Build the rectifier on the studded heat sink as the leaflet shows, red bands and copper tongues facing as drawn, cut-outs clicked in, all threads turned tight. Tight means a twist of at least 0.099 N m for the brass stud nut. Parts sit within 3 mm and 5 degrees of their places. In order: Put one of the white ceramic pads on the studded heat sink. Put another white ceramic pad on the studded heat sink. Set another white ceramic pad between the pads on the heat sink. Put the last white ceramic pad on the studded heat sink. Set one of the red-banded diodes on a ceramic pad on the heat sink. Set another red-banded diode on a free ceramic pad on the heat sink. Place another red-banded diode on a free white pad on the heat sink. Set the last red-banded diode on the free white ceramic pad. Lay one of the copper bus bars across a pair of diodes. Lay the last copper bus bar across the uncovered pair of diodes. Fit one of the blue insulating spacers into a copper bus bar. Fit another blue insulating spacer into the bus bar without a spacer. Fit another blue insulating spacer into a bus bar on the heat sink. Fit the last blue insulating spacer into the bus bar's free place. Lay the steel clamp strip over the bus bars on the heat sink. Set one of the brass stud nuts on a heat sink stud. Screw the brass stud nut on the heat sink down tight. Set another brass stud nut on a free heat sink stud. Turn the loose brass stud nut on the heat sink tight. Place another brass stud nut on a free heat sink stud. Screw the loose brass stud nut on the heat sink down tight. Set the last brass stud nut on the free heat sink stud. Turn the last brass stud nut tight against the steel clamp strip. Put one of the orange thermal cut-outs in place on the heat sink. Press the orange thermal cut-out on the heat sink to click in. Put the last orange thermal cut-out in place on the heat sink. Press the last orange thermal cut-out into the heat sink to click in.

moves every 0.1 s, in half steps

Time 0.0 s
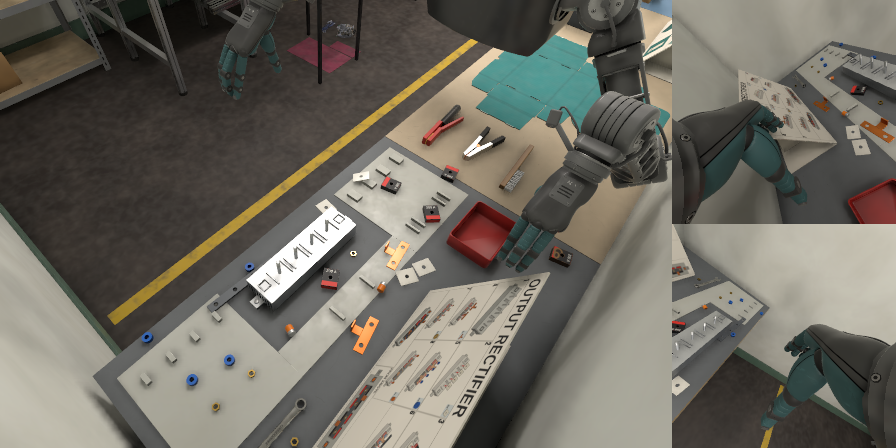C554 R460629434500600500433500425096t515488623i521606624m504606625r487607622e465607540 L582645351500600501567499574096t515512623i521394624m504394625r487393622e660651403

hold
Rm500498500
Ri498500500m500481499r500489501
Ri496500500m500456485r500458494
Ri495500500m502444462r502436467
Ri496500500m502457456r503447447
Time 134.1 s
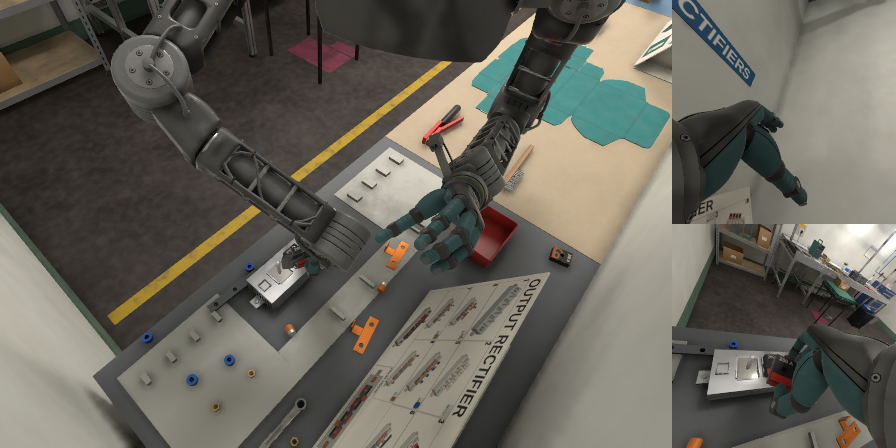C554 R485678359489599495465501594025t517520606i516574607m506545563r490542556e434590378 L521604320418515445473574561096t515512623i521394624m504394625r487393622e600640433

R437470501500448502500e464452504
R451494500500460500500
R470518501502472500500
R488524502502482502500
R498520500500490502500
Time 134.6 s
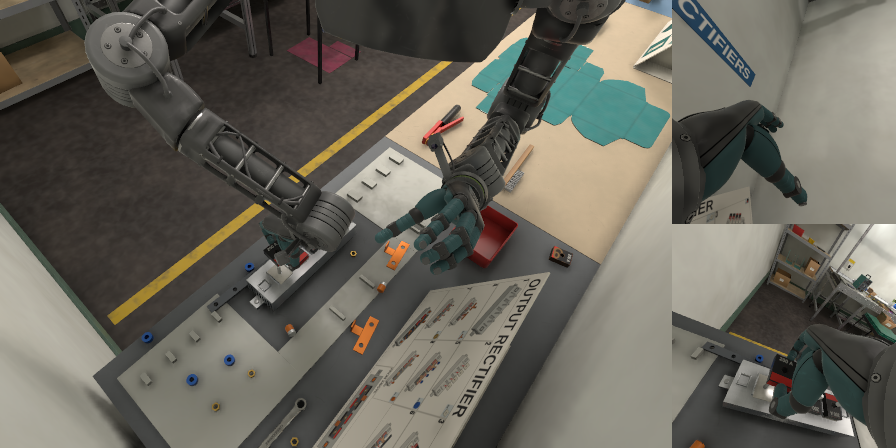C554 R474677359491599493436500577025t517520606i516574607m506545563r490542556e429584379 L521604320418515445472574561096t515512623i521394624m504394625r487393622e600640433

R500516498
R498512500
R500506500
hold
hold
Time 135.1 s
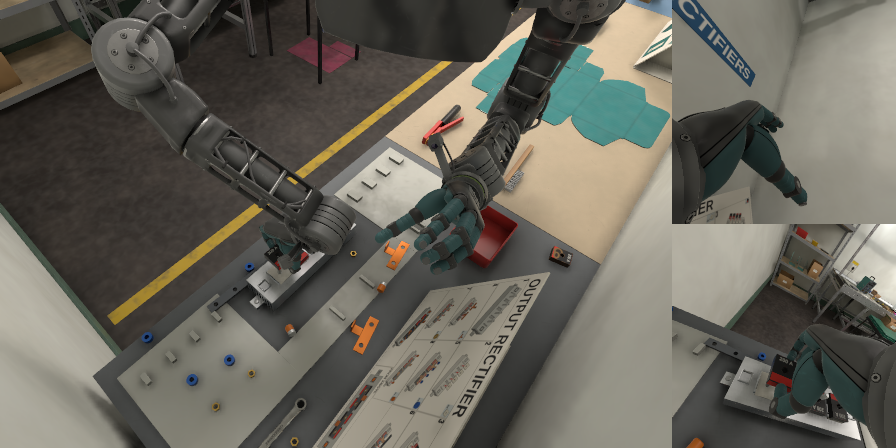C554 R474680359491599492435500576025t517520606i516574607m506545563r490542556e430586379 L521604320418515445472574561096t515512623i521394624m504394625r487393622e600640433

hold
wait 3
R498508498500494500500
R495514497500490500500
R497514496
R500512498t499509498r500501500
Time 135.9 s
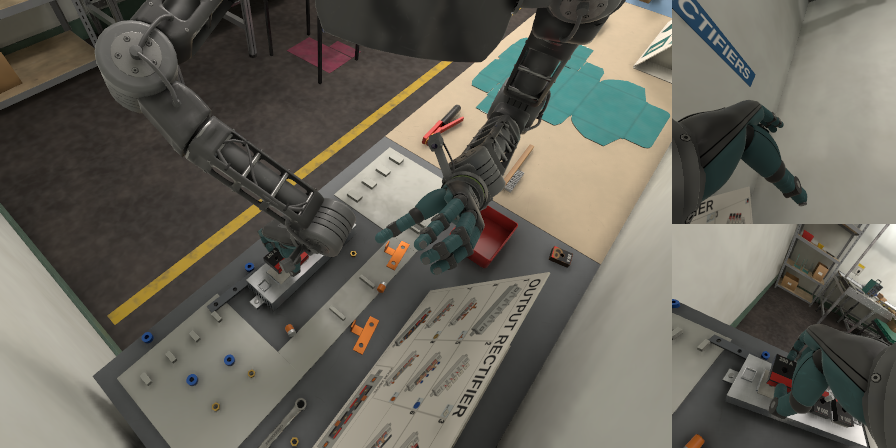C554 R473682358491599492431500573025t517520606i516574607m506545563r490542556e431587379 L521604320418515445472574561096t515512623i521394624m504394625r487393622e600640433

R500514500
R500518500
R500526500
R500532500
R500532500
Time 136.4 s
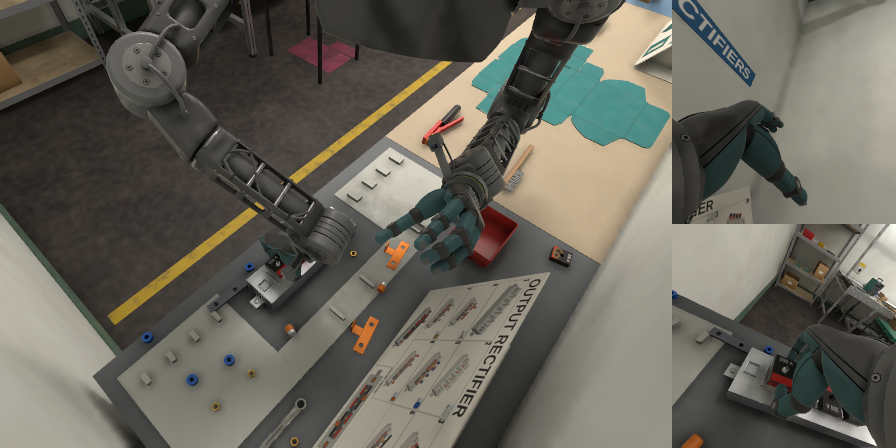C554 R473689359491599492431500573025t516520607i516574607m506545563r490543556e433590379 L521604320418515445472574561096t515512623i521394624m504394625r487393622e600640433

R500528500
R500520500
R500514500t500507499i501492498
Rt500502499i500497499
R500502500t499499500i500501500
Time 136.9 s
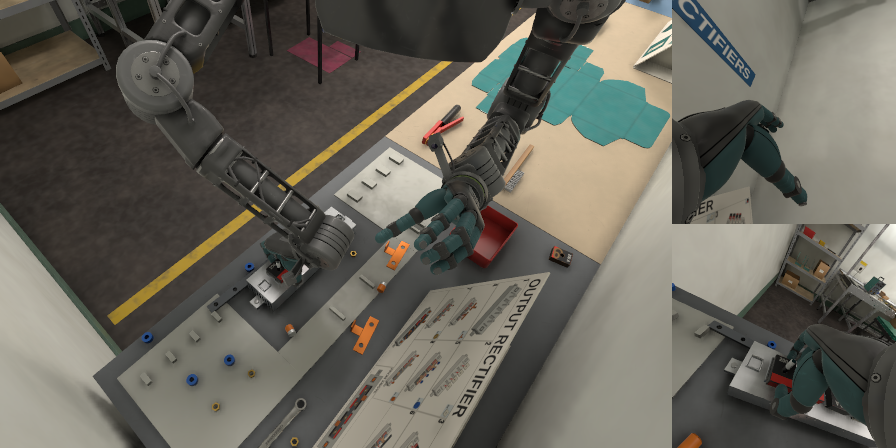C554 R473693358491599492431500573025t516519607i516575608m506545563r490543556e435593379 L521604320418515445472574561096t515512623i521394624m504394625r487393622e600640433

Rt498497501i499503500
Rt499495503i499505502
hold
Ri499503502m500499502r500499502
Rm500499506r500499505
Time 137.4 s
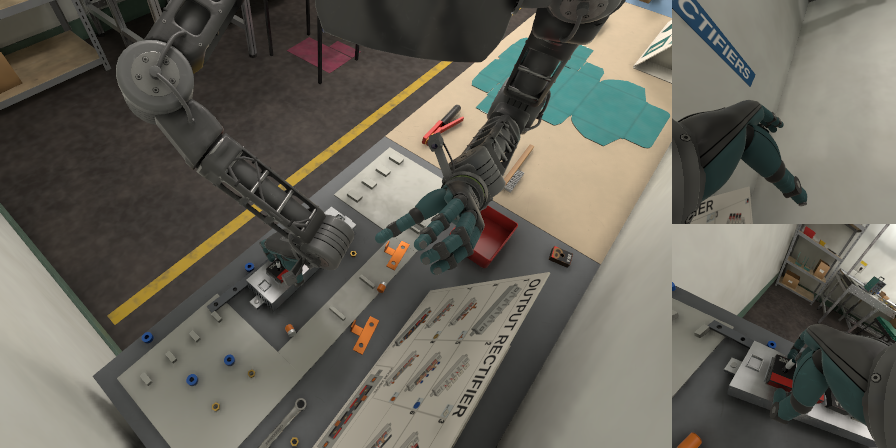C554 R473693359491599492431500573033t515514609i515580610m506544564r490543557e435593379 L521604320418515445472574561096t515512623i521394624m504394625r487393622e600640433

Rt500499500m500498507r500499505
Rm500499507r500499505
Rm500500505r500499505
Rm500501504r500499504
Rr500499503
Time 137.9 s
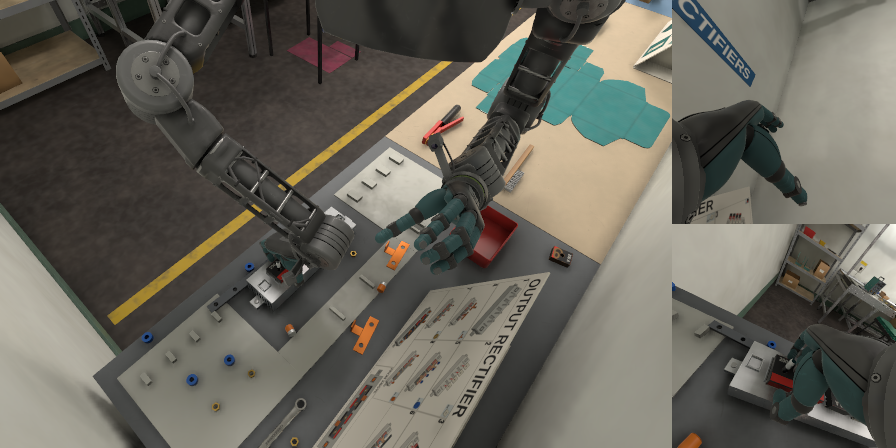C554 R473693359491599492431500573033t515514609i515580610m506543573r490541565e435593379 L521604320418515445472574561096t515512623i521394624m504394625r487393622e600640433

R500498500
R500482500
R500466500500502500500
R501454496500514500500
R505450495502530500500t501504497i501494498
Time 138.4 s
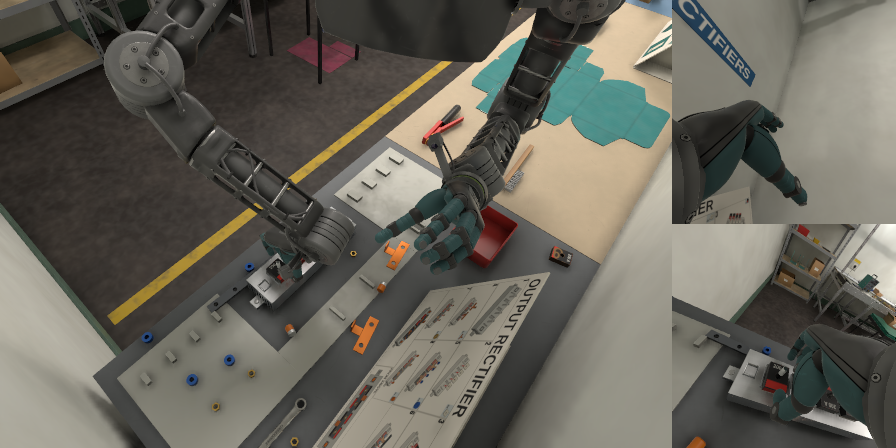C554 R473685358491599492437500577033t515514609i515580610m506544574r490540566e432590379 L521604320418515445472574561096t515512623i521394624m504394625r487393622e600640433

R514456489504548499500t502511497i502488498e494488499
R523466482504560497500t502512497
R530482476504564497500t502512499i502489499
R532498476504564497500i501494500
R532506476504564497500i500495500
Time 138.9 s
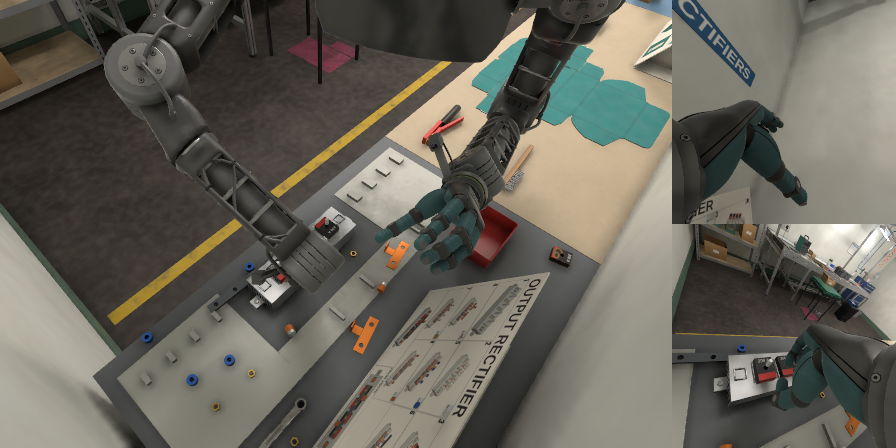C554 R481680353490600501488497599010t518529606i518565608m506544574r490540566e433592379 L521604320418515445472574561096t515512623i521394624m504394625r487393622e600640433

R530510476504564497500t500497500i500499499
R528512477503564495500t499496499i500495498m500500499r500500499e505516505
R527512479501564496500t500501500i500499500m500500501r500500501
R527510479501564496500t500500499i500499500m500500501r500500501
R525510479501564496500t500505499i500497499m500500499r500500499
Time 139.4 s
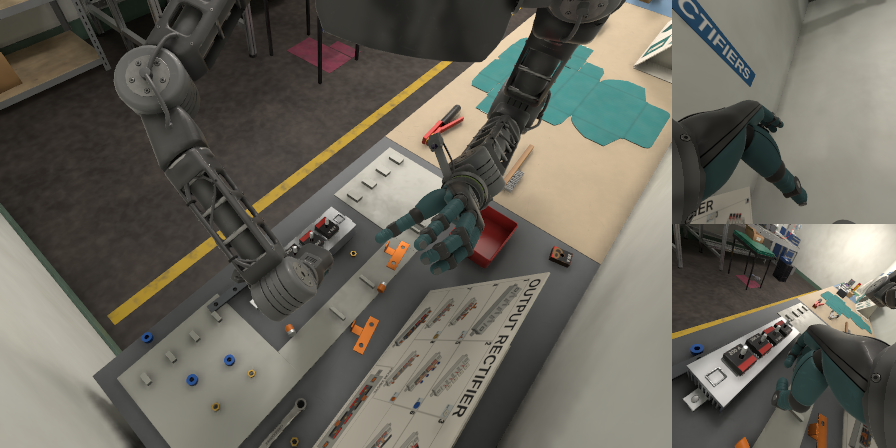C554 R489683348496600508546494589010t517528606i518563607m506543574r490540566e434597382 L521604320418515445472574561096t515512623i521394624m504394625r487393622e600640433

R525510479499564496500t500501500i500499500m499500500r501500500
R525510479499564496500t500504499i500497499m500500498r500500498
R525510481499562494500t500500501i499503501m500500501r500500501e474512525
R525512481499562494500t500500501e472510527
R523512482497564496500e471512530
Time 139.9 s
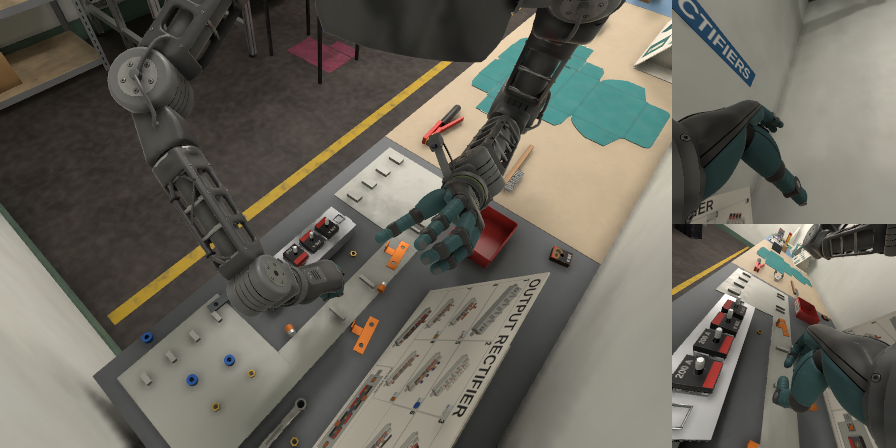C554 R496685342504600508588492548008t517530606i518563608m506543574r490540566e428602388 L521604320418515445473574561096t515512623i521394624m504394625r487393622e600640433

R525510481497564496500i500501500e471514533
R527510481497564494500e473512531
R529512481497564494500
R529512481497564496500
R531512480497564496500
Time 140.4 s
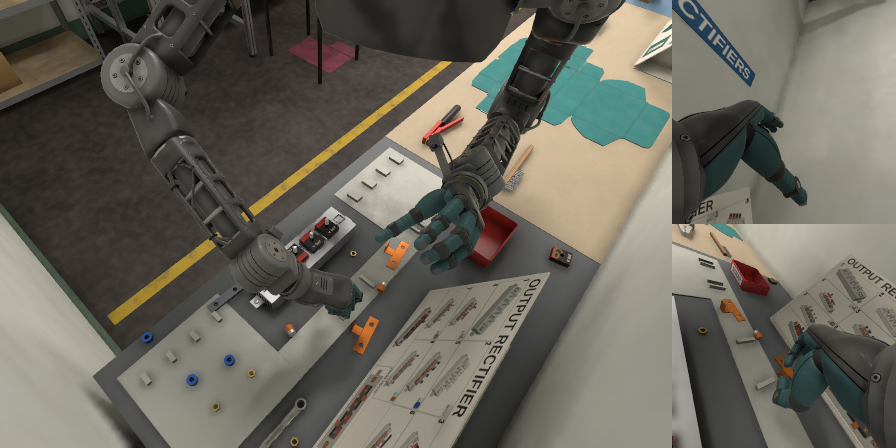C554 R504689337510599502599490490008t517530607i518564607m506543574r490540566e422604395 L521604320418515445473574561096t515512623i521394624m504394625r487393622e600640433

R531512478496558499500
R531512480496552499500
R529510481496546499500e507502495
R528510485498538498500e511518504
R521508490500528498500e512524510
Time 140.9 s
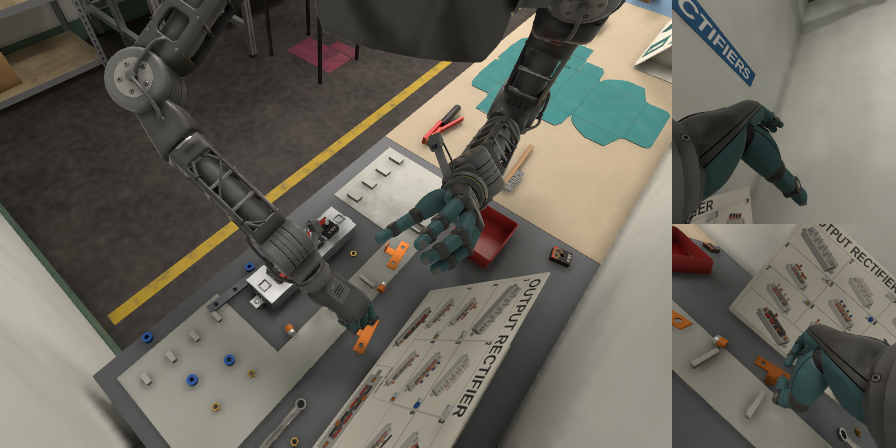C554 R512692332510599495586489450008t517530607i518564607m506543574r490540566e422605396 L521604320418515445472574561096t515512623i521394624m504394625r487393622e600640433

R513508492500518498500e510524512
R505510493498510500500e508518509
R502512498e507510503
R500510500500502500500
hold
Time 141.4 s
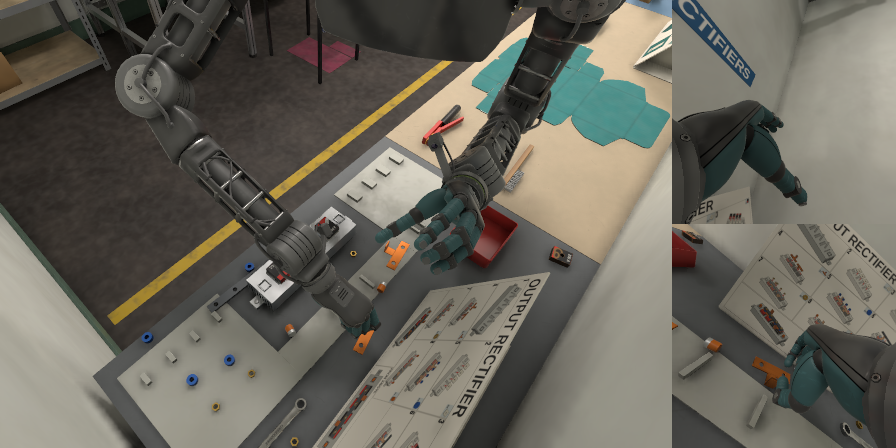C554 R513694331510599493582488444008t517530607i518564607m506543574r490540566e424609397 L521604320418515445472574561096t515512623i521394624m504394625r487393622e600640433

hold
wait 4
R500508502
R500516502
R501526504
R500532502
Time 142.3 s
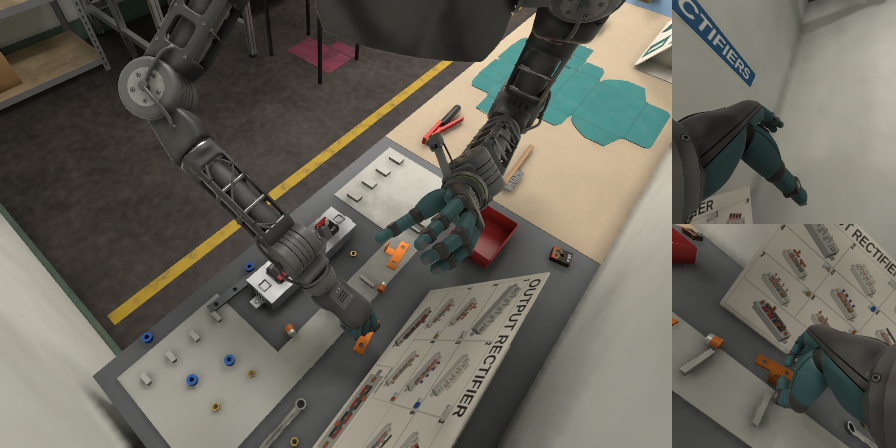C554 R513697331510599493582488444008t517530607i518564607m506543574r490540566e426611397 L521604320418515445472574561096t515512623i521394624m504394625r487393622e600640433

R498528502
R500518500
R500508500
hold
Rt500505500i500495500
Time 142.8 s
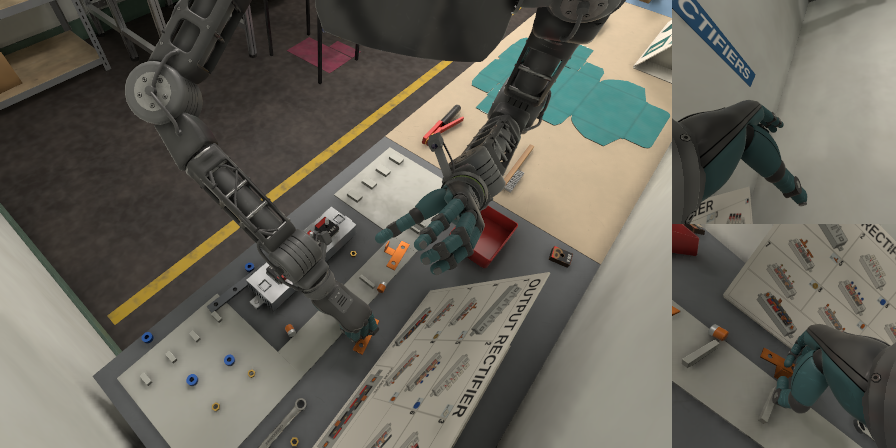C554 R513701331510599493582488444008t517530606i518563607m506543574r490540566e427612397 L521604320418515445472574561096t515512623i521394624m504394625r487393622e600640433

hold
R500502500
Rt500502500i500495500
Ri500495500
Rt500501500
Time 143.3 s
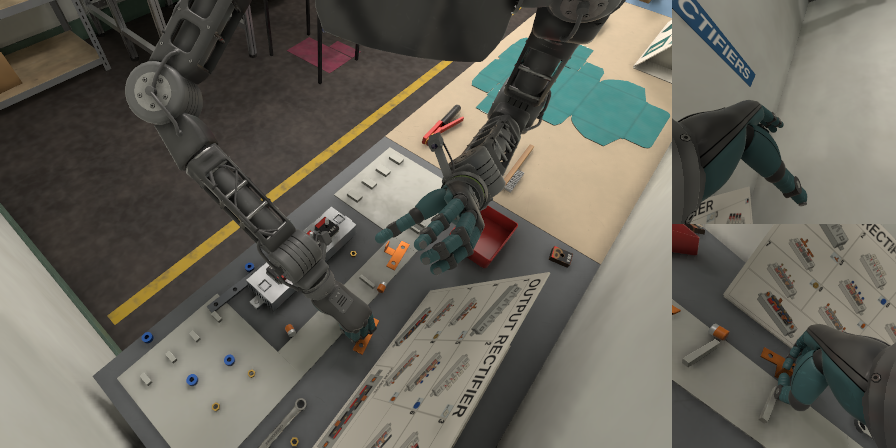C554 R513702331510599493582488444000t517536607i519556608m506543574r490540566e427612397 L521604320418515445472574561096t515512623i521394624m504394625r487393622e600640433

Rt500502500i501495500
Rt500503500i500495500
Rt500503500
Rt500499500i500499500
Rt501505496i501495496m500500499r500500499
Rt502511493i503490492m500500497r500500497
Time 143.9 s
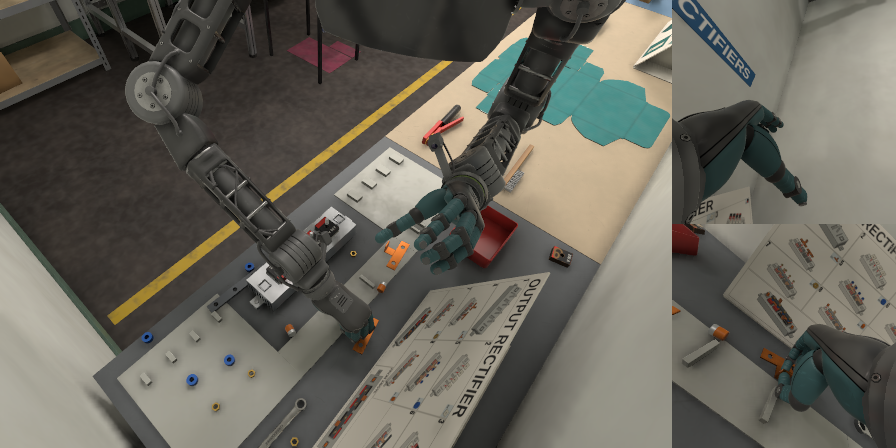C554 R513701331510599493582488444000t517537607i519552608m506543574r490540566e427612397 L521604320418515445472574561096t515512623i521394624m504394625r487393622e600640433

Rt502515490i503486490
Rm500500497r500500497
Rt502515491m500500497r500500497
Rm500500497
Rm500500497r500500497
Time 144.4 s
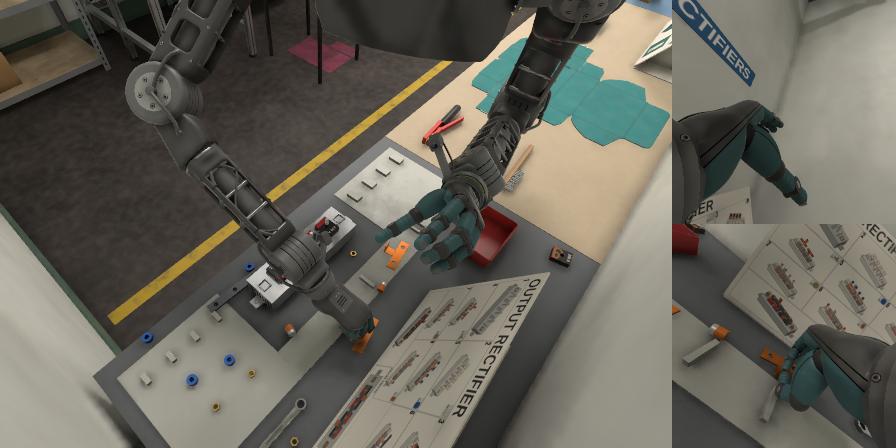C554 R513702331510599493582488444000t518538606i519552608m506544569r490540561e427612397 L521604320418515445472574561096t515512623i521394624m504394625r487393622e600640433

R500498500
R500490500i503486490m500500497r500501497
R496480503
R486474513500502500500
R470470524500504500500m500501497r500501498
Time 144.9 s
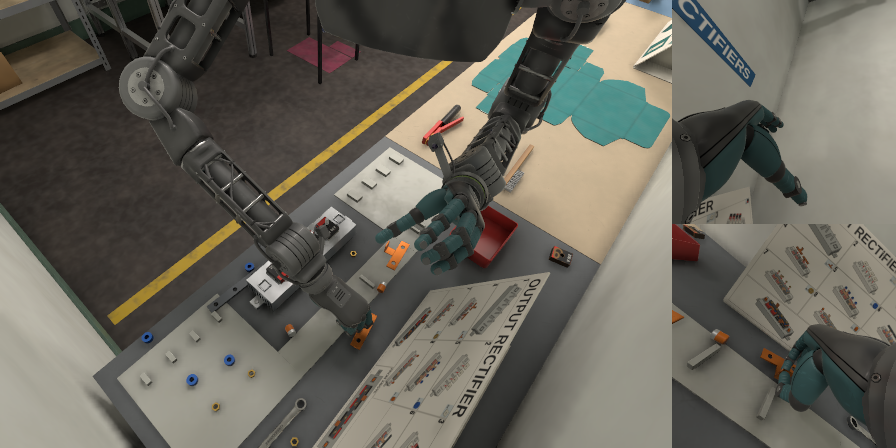C554 R511697333510599493581488443000t517538606i519552608m507544565r490541558e425611399 L521604320418515445473574561096t515512623i521394624m504394625r487393622e600640433

R449464544500506500500
R433458557500510500500
R421454569500514500500
R416450574500514500500
R412448576500514500500
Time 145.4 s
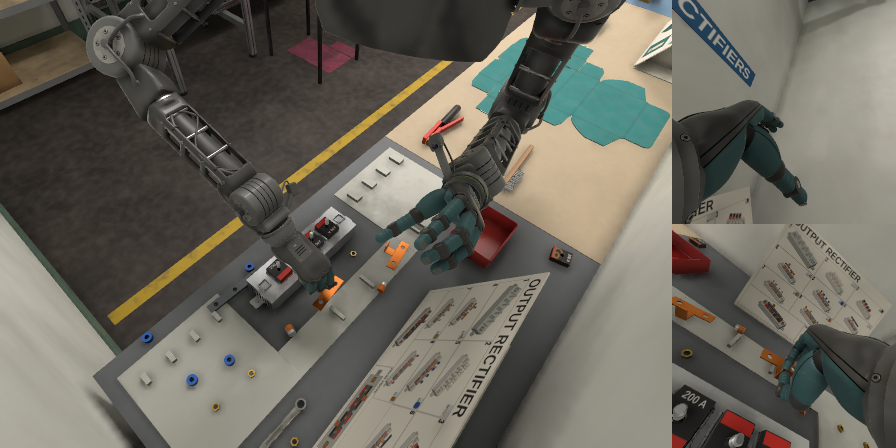C554 R491685350509599492575488435000t517538606i519552608m507545563r490542556e407606420 L521604320418515445473574561096t515512623i521394624m504394625r487393622e600640433

R414448574500516500500
R421454569500514500500
R432462561502510500500
R449476544502506498500
R465492531500504500500
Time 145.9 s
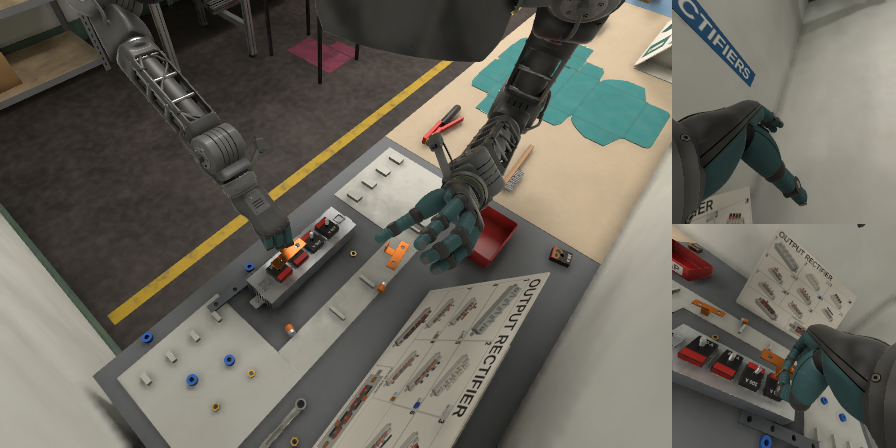C554 R473675365509599491568488427000t517538606i519552608m507545563r490542556e395591443 L521604320418515445473574561096t515512623i521394624m504394625r487393622e600640433

R481506518500502500500
R493512507
R498514500
R502512498
hold
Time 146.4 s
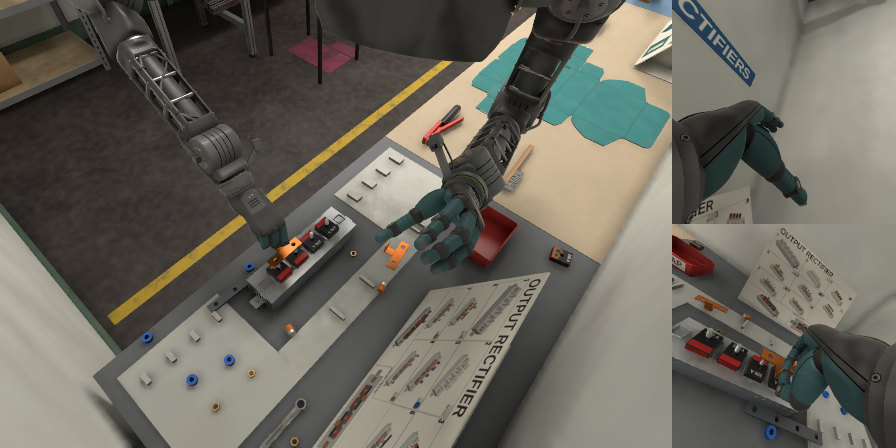C554 R471678367508599491567488427000t517538606i519552608m507545563r490542556e394591445 L521604320418515445472574561096t515512623i521394624m504394625r487393622e600640433

R500502500
hold
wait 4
R502508500498502498500
R504512501497502496500
R505512503
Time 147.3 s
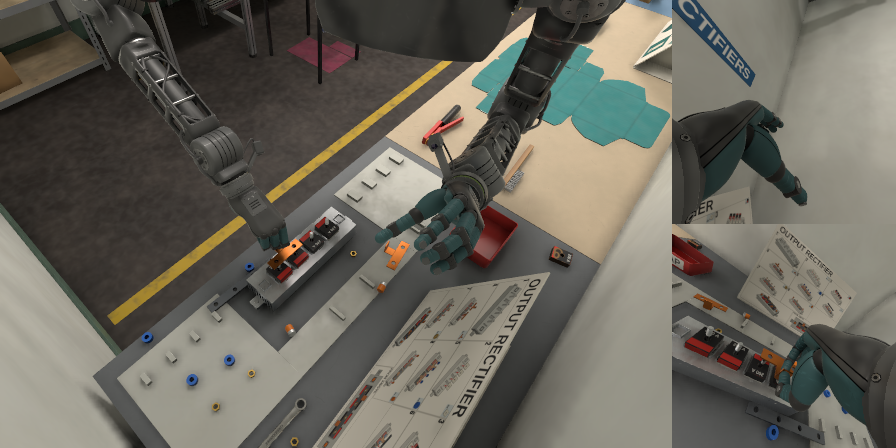C554 R471679367509599490566486427000t517538606i519552608m507545563r490542556e395592445 L521604320418515445472574561096t515512623i521394624m504394625r487393622e600640433

R502508500
R500506498
R500506500
hold
hold
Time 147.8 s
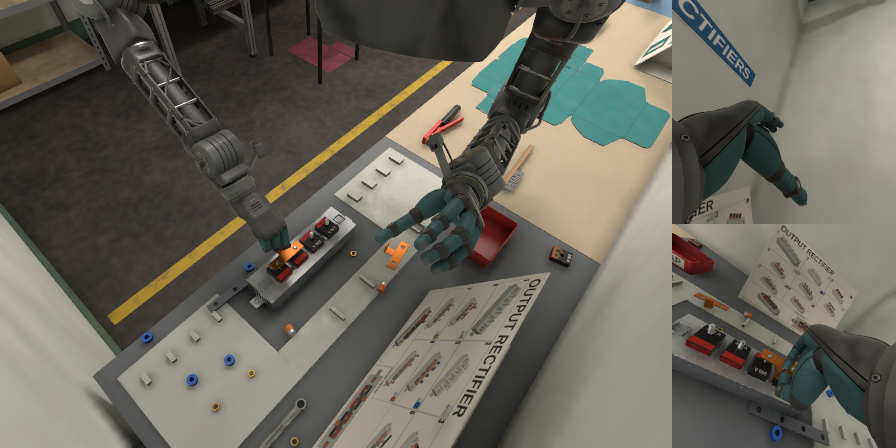C554 R472681367510599490566486427000t517538606i519552608m507545563r490542556e395593445 L521604320418515445472574561096t515512623i521394624m504394625r487393622e600640433

hold
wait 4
R500508500
R500516500
R500522500
R498524500
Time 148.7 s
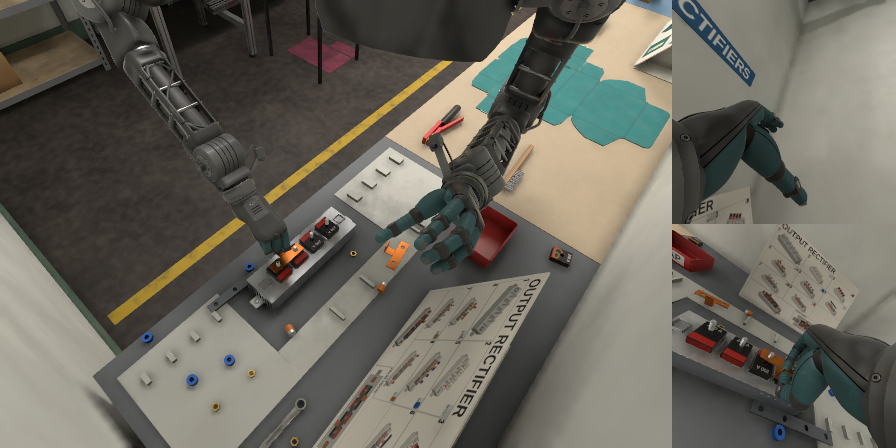C554 R472684367510599490566486427000t517538606i519552608m507545563r490542556e396594445 L521604320418515445472574561096t515512623i521394624m504394625r487393622e600640433

R500520500
R500514500t502511494i503489493r500501500
Rt501504498i501496498
Rt500499500i500501500r500499500
Rt500497500i500503500r500499500
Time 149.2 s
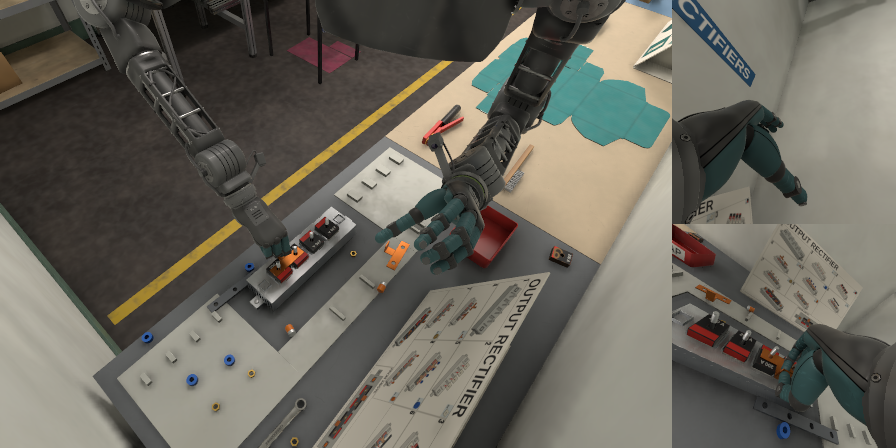C554 R472687367510599490566486427000t518538606i519552608m507545563r490543556e397596444 L521604320418515445472574561096t515512623i521394624m504394625r487393622e600640433

Rt500494501i499506500
Rt500491501i498511499m500499505r500499504
Rt500496500i499508500m500500506r500499505
Rt500500499i499504500m500501507r500500507
Rm500500506r500499506
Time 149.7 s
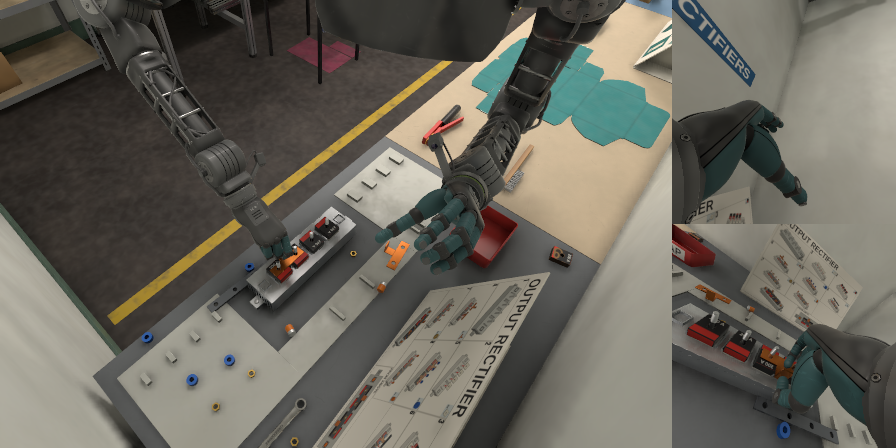C554 R472687367510599490566486427007t517531606i518562608m507544569r490541561e397596444 L521604320418515445472574561096t515512623i521394624m504394625r487393622e600640433

Rt500501500m500499505
hold
Rr500500501
Rm500500501
R500498500t500498500i500502500
R500486500
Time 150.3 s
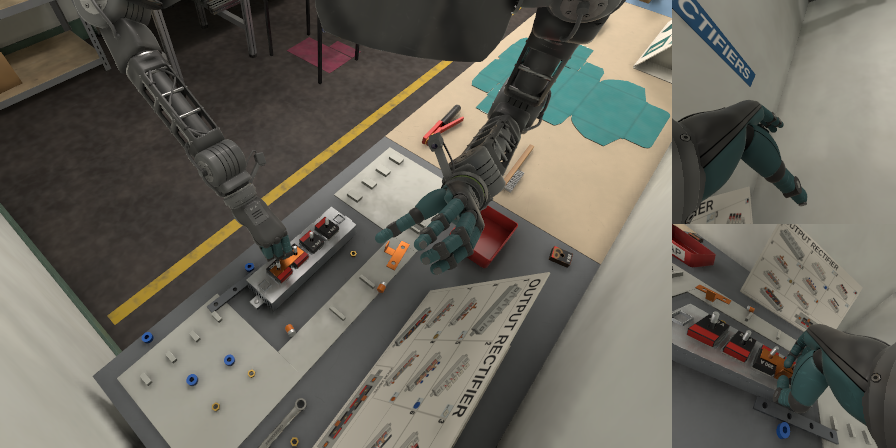C554 R472687367510599490566486427007t517531606i518563608m507543574r490540566e397596444 L521604320418515445472574561096t515512623i521394624m504394625r487393622e600640433

R502468500
R517452503500498500500e492480499
R538448508500496500500
R571466514500494500500
R603490520500492500500
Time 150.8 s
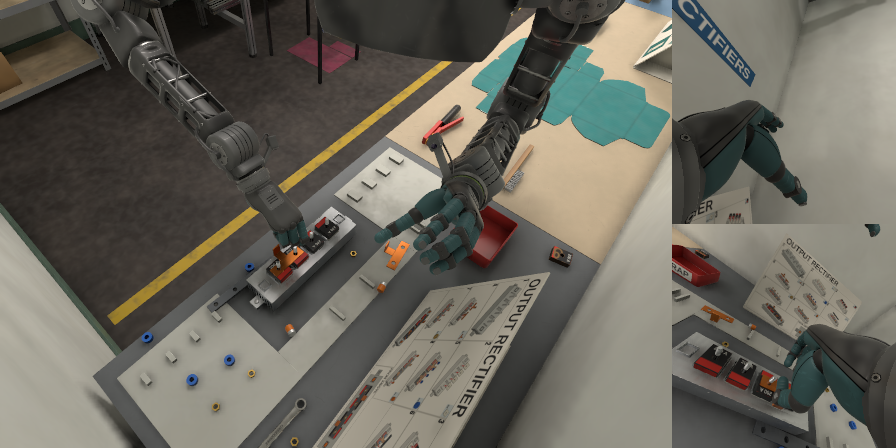C554 R483677369510599490569486429009t517530606i518564608m507543574r490540566e396595444 L521604320418515445472574561096t515512623i521394624m504394625r487393622e600640433

R620504522500490500500
R622508523502490502500
R620506524502490502500
R620506524500490500500e560574459
R618508524500490500500e568570460
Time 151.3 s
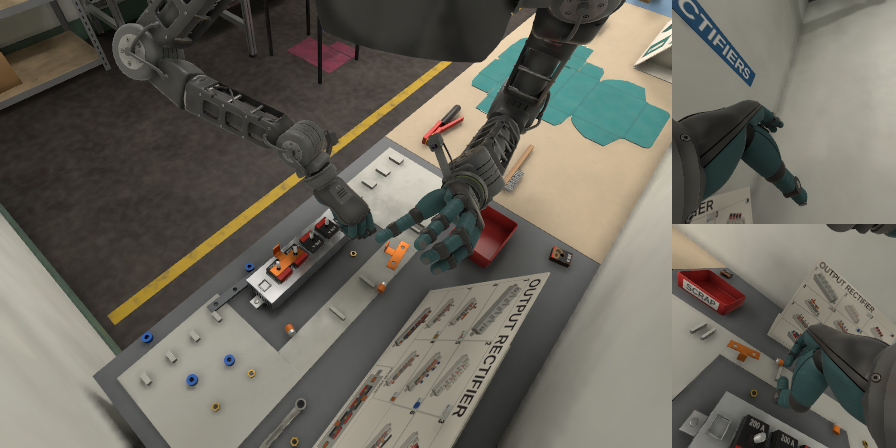C554 R512678375510599492575487435009t517530606i518564608m507543574r490540566e409615435 L521604320418515445472574561096t515512623i521394624m504394625r487393622e600640433

R613512521500492502500e575568464
R590530517500494502500e569556476
R563548513500494500500
R532552509
R511544504500496500500
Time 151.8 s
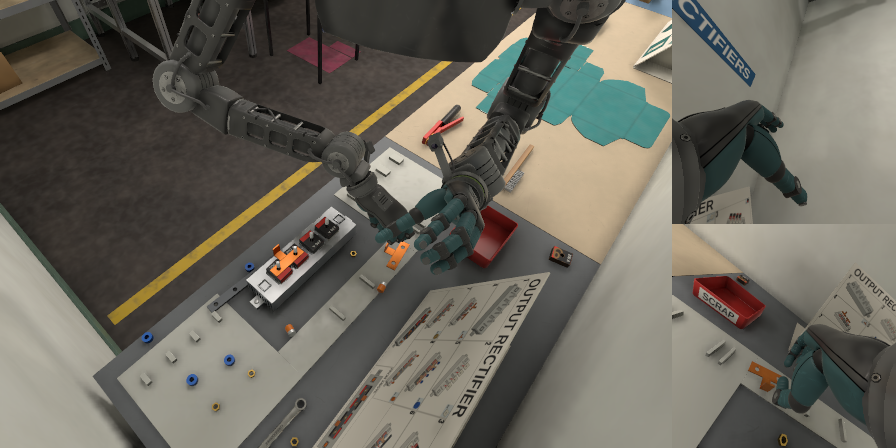C554 R533688379510599493579488439009t517530606i518564608m507543574r490540566e425628429 L521604320418515445472574561096t515512623i521394624m504394625r487393622e600640433

R502530500
R500518498
R498514500
R498512500
R500506500
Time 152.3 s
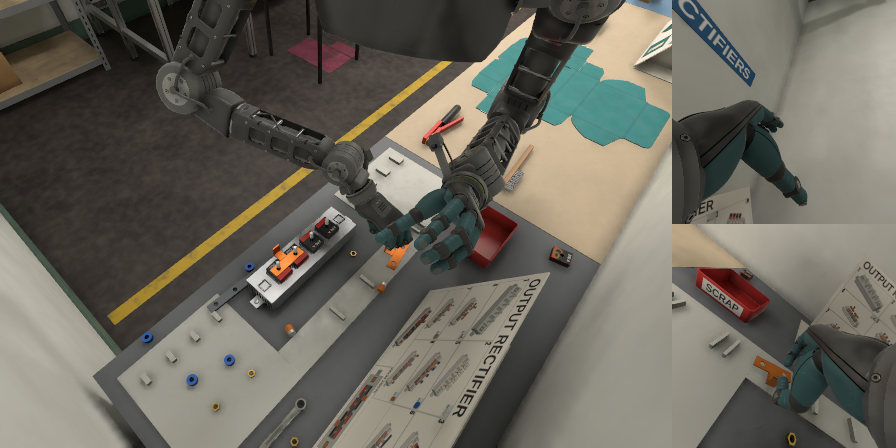C554 R533693379510599493579488440009t517530606i518564608m507543574r490540566e426629430 L521604320418515445472574561096t515512623i521394624m504394625r487393622e600640433

R500502500
hold
hold
R500500500
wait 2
R500508500
R500516500
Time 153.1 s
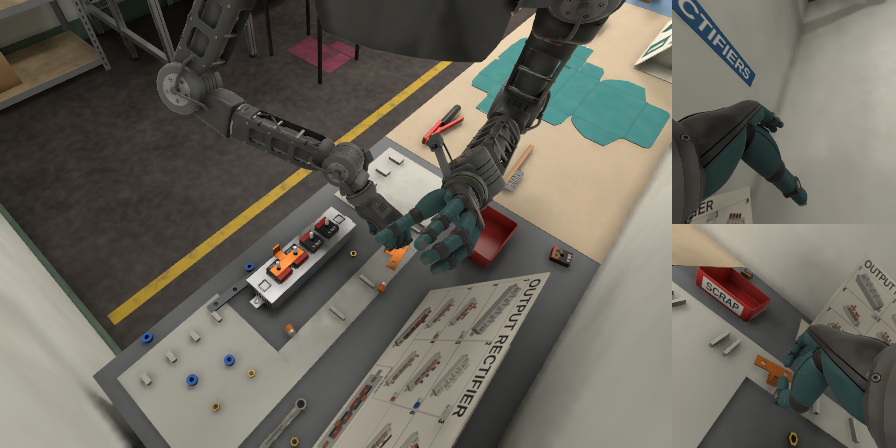C554 R533694379510599493579488440009t517530606i518564608m507543574r490540566e426630430 L521604320418515445472574561096t515512623i521394624m504394625r487393622e600640433

R502526500
R502530500
R500526500
R500516500
R500508500
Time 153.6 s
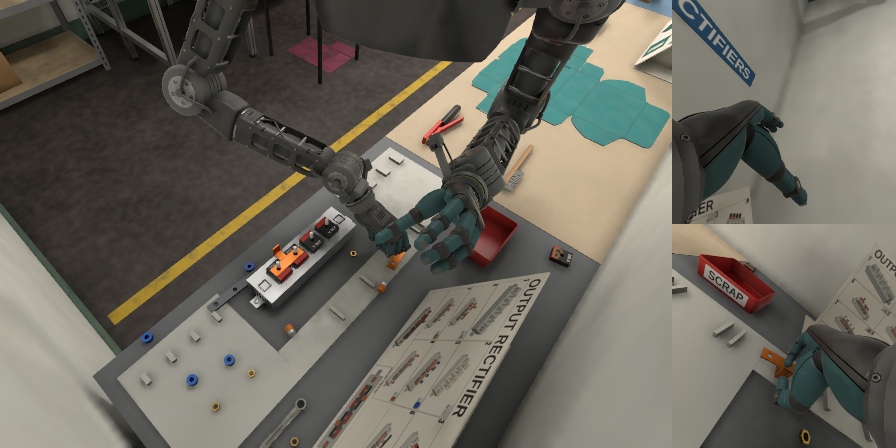C554 R533700379510599493579488440009t517530606i518564608m507543574r490540566e428631431 L521604320418515445472574561096t515512623i521394624m504394625r487393622e600640433

hold
hold
Rt500505500i500495500
hold
Ri500495500
Ri501495500
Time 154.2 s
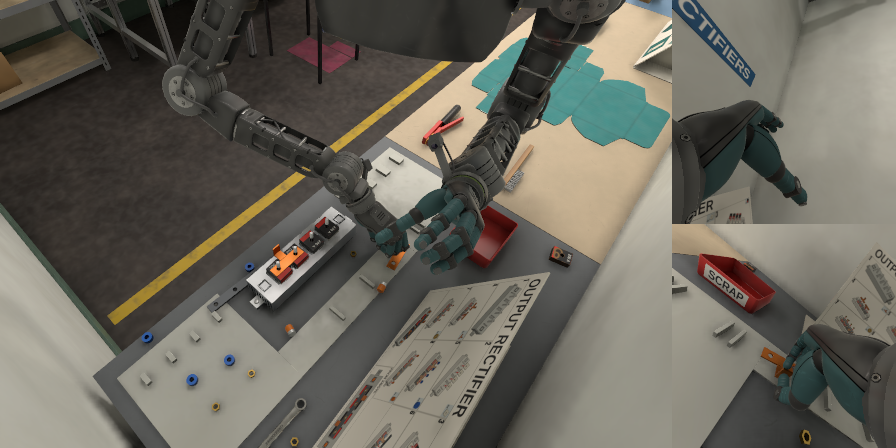C554 R533700379510599493579488440002t517534606i518560608m507543574r490540566e428631431 L521604320418515445472574561096t515512623i521394624m504394625r487393622e600640433

Rt500501500i501495500
Rt500501500i501495500
Rt500502500i500495500
Rt500503500i500496500
Rt500503500i500497499
Rt500501500i500499499
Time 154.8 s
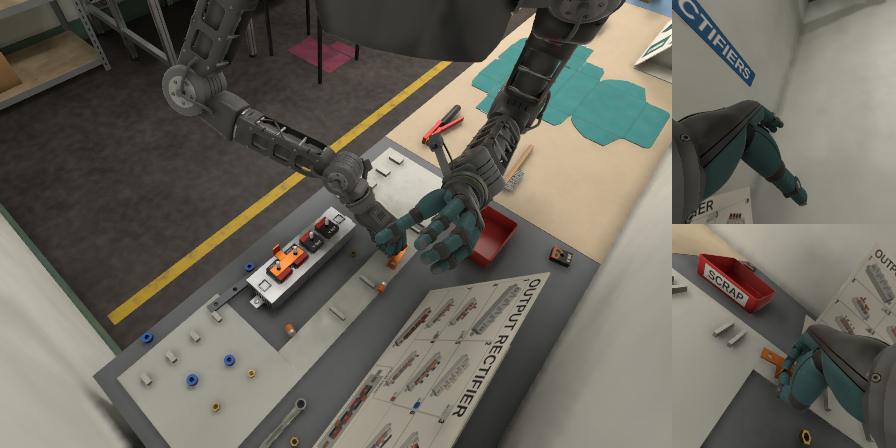C554 R533700379510599493579488440000t517537607i519552608m507543574r490540566e428631431 L521604320418515445472574561096t515512623i521394624m504394625r487393622e600640433

Rt501504497i502494496m500500499r500500499
Rt501510494i502489493m500500497r500500497
Rt502514491i503485490
Rm500500497r500500497
Rt502515491i502485490m500500497r500500497
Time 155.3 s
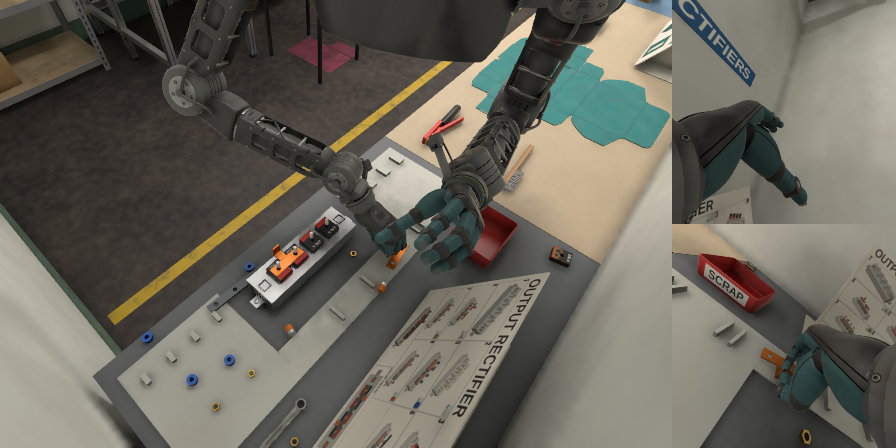C554 R533700379510599493579488440000t517538606i519551608m507543571r490540562e428631431 L521604320418515445472574561096t515512623i521394624m504394625r487393622e600640433

Rm500500497
Rm500500497r500500497
Rm500500497r500501497
R500492500
R500482500m500500497r500501498
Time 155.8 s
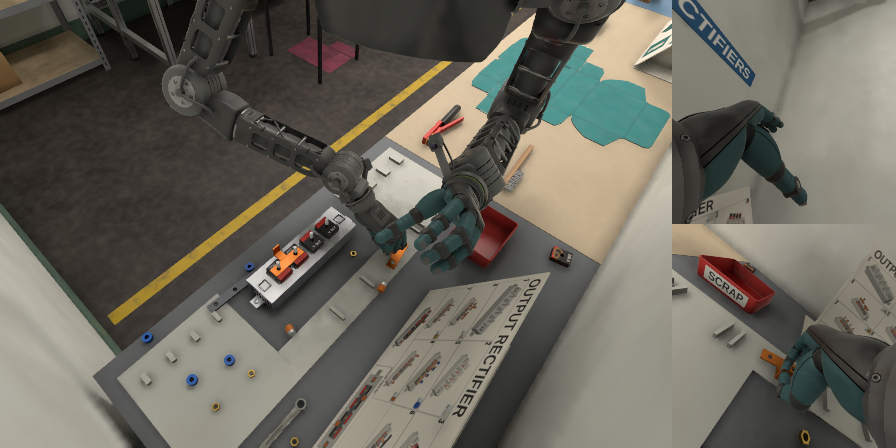C554 R533699379510599493579488440000t517538607i519551608m507543566r490541558e428631431 L521604320418515445472574561096t515512623i521394624m504394625r487393622e600640433

R500476498500490500500
R498474498500478500500m500501497r500501498
R491470495500466500500
R485470497500456500500e462432409
R479472496500448500500
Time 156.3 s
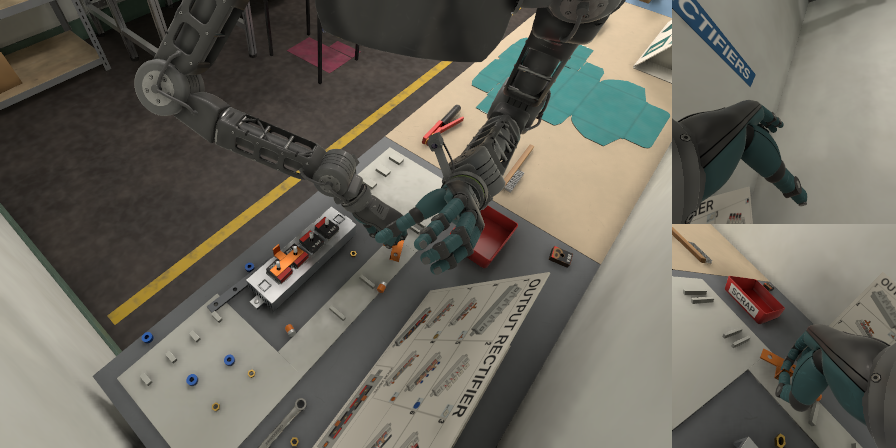C554 R531692379511599495593488465000t517538607i519551609m507544563r490542556e422622417 L521604320418515445472574561096t515512623i521394624m504394625r487393622e600640433

R475476496502446500500
R477480496502450500500
R481486497502458500500
R485488497500464500500
R483490495500464500500e519436444
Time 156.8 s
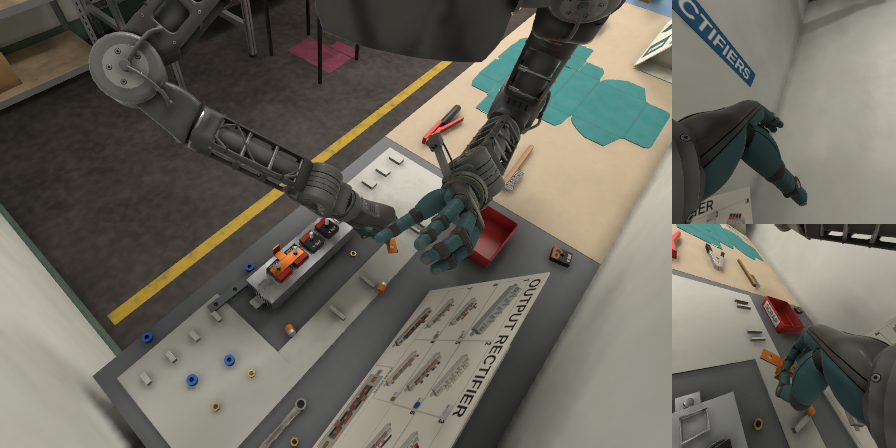C554 R525688378512599500599488505000t517538607i519551609m507544563r490542556e421596390 L521604320418515445472574561096t515512623i521394624m504394625r487393622e600640433

R481490495500462502500e505480485
R484488501502458502500e494516513
R484486503502454500500
R480484500500446500500
R477482496500440500500
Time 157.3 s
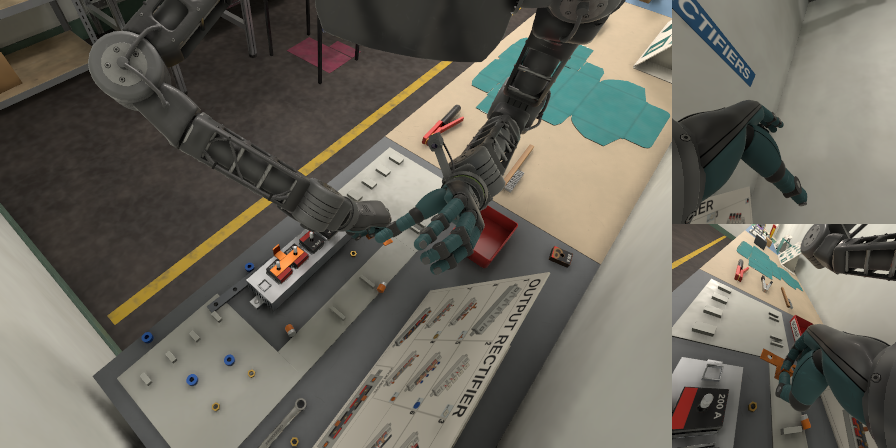C554 R520684378510599505588488547000t517538607i519551609m507544563r490542556e422596390 L521604320418515445472574561096t515512623i521394624m504394625r487393622e600640433

R479482498500438500500e526494475
R479482498500438500500e531490470
R477482498500436500500e535488467
R477484498500438502500e539488467
R477484498500438502500e539486469
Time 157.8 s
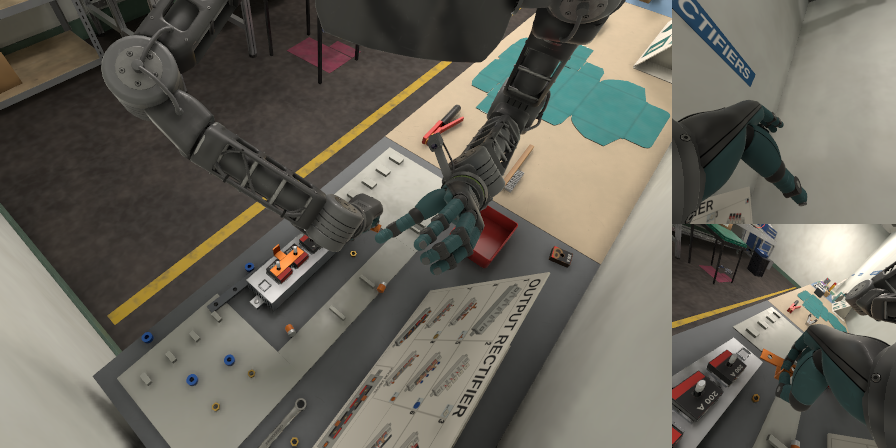C554 R514679378506599511547488587000t517538607i519551609m507544563r490542556e430594382 L521604320418515445472574561096t515512623i521394624m504394625r487393622e600640433

R477482498500438502500e541484468
R478482500500438502500t503516490m500501500r500501500e540482471
R478484500500438500500e536480473
R476482500500438500500e534480476
R473482499500438502500e533478478
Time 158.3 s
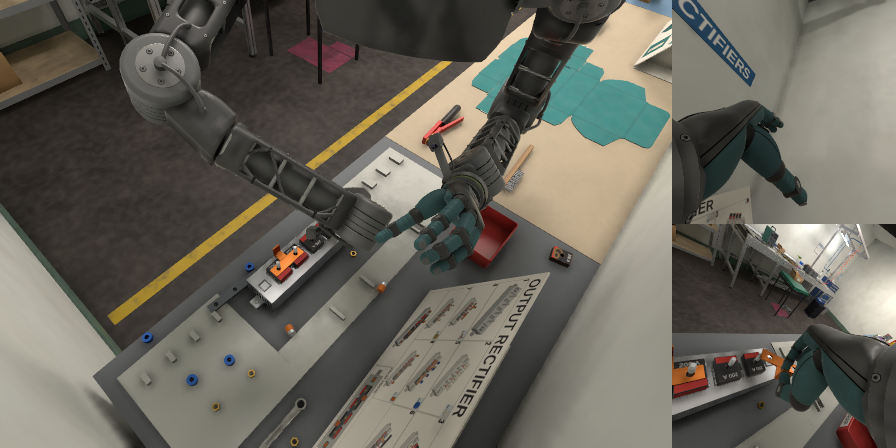C554 R507675377500599512491488599000t517538607i519551609m507545563r490543556e439589375 L521604320418515445472574561096t515512623i521394624m504394625r487393622e600640433

R473480499500438502500e533476478
R473486499500440502500e529476481
R472496501500444500500e522482486
R476508500498450500500
R486516500498460502500
